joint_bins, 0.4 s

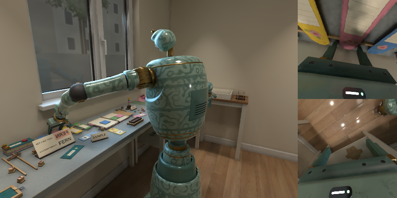R joints 53 26 99 88 88 126 22, 165 -676 792, 0 0 -100, 0 100 0, 110. L joints 76 68 -96 70 80 -33 40, 578 576 797, 56 15 -81, -27 96 0, 62. Torso joints 286. Base. Camera -590 801 1268, 71 -66 -24, -68 -74 0

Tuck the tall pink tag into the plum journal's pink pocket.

128 128 128 128 128 128 128 255 128 128 128 129 127 128 129 130 128 128 128 128
